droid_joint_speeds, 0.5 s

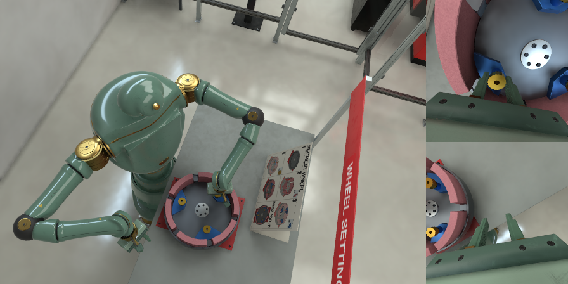R joints 105 78 -107 135 -133 81 26, 404 -303 1030, 37 8 -93, 20 -98 0, 39. L joints 101 23 -116 101 -111 77 18, 439 91 939, 0 0 -100, -61 -80 0, 35. Torso joints 372. Base. Camera 654 -259 2307, -28 34 -90, 68 73 6

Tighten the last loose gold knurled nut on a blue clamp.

[0.00, 0.00, 0.00, 0.00, 0.00, 0.00, 0.00, 0.65, 0.12, -0.06, -0.16, -0.01, 0.18, -0.18, -2.12, 0.77, 0.000, 0.000, 0.000, 0.000]
